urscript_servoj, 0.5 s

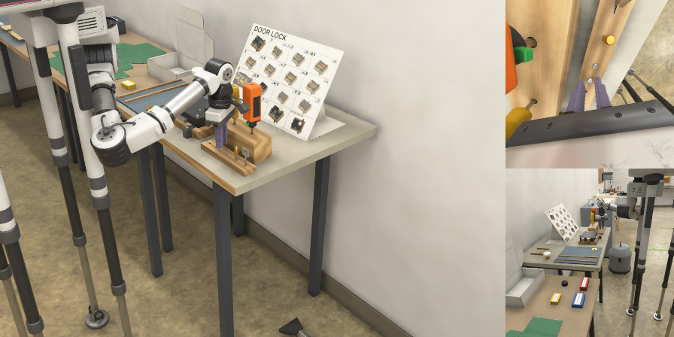R joints 117 70 -80 128 -100 110 66, 456 -309 929, 0 0 -100, -86 -52 0, 18. Torso joints 673. Base. Camera -352 -1497 1691, 53 68 -51, 79 -62 0
servoj([2.0482, 1.2280, -1.3993, 2.2354, -1.7416, 1.9145, 1.1570])
rq_move(212)
set_torso([0.673])
set_base([0.000, 0.000, 0.0000])

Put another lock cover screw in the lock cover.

servoj([2.0526, 1.1526, -1.4075, 2.2360, -1.8133, 1.9525, 1.1320])
set_base([0.000, 0.000, -0.0002])
